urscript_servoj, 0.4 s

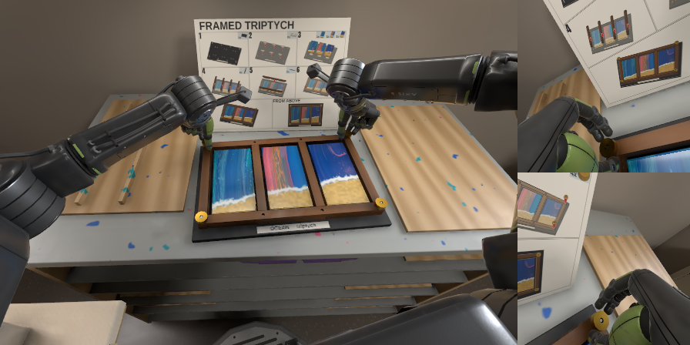R joints 107 52 -121 94 -116 85 -67, 530 -399 52, -1 0 -100, 37 -93 0, 27, tips 15 26 124, 23 67 125, 6 68 125, -10 40 62, -21 38 56. L joints 78 9 -79 76 41 -83 72, 599 -16 53, 1 -1 -100, -99 -11 -1, 27, tips 15 -26 124, 24 -67 125, 6 -68 125, -9 -39 62, -21 -39 56. Torso joints 380. Base. Head -16 50. Camera 98 -22 494, 62 -17 -77, -27 -96 0
servoj([1.8628, 0.9116, -2.1171, 1.6385, -2.0266, 1.4764, -1.1709]) # right
rq_move(183) # right
set_thumb([0.015, 0.026, 0.124]) # right
set_index([0.023, 0.067, 0.125]) # right
set_middle([0.006, 0.068, 0.125]) # right
set_ring([-0.010, 0.040, 0.062]) # right
set_little([-0.021, 0.038, 0.056]) # right
servoj([1.3636, 0.1512, -1.3874, 1.3252, 0.7153, -1.4500, 1.2634]) # left
rq_move(184) # left
set_thumb([0.015, -0.026, 0.124]) # left
set_index([0.024, -0.067, 0.125]) # left
set_middle([0.006, -0.068, 0.125]) # left
set_ring([-0.009, -0.039, 0.062]) # left
set_little([-0.021, -0.039, 0.056]) # left
set_torso([0.380])
set_base([0.000, 0.000, 0.0000])
set_head([-0.2716, 0.8714])

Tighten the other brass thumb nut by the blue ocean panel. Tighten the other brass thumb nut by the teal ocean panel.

servoj([1.9017, 1.0795, -2.1349, 1.7713, -2.1466, 1.1911, -1.5932]) # right
rq_move(209) # right
set_thumb([0.015, 0.029, 0.124]) # right
set_index([0.023, 0.062, 0.125]) # right
set_middle([0.006, 0.063, 0.125]) # right
set_ring([-0.010, 0.041, 0.066]) # right
set_little([-0.021, 0.039, 0.059]) # right
servoj([1.4124, -0.0299, -1.4482, 1.0899, 0.7213, -1.6914, 1.6747]) # left
rq_move(204) # left
set_thumb([0.015, -0.030, 0.124]) # left
set_index([0.024, -0.063, 0.125]) # left
set_middle([0.006, -0.067, 0.125]) # left
set_ring([-0.009, -0.041, 0.066]) # left
set_little([-0.021, -0.039, 0.059]) # left
set_head([-0.2696, 0.8714])
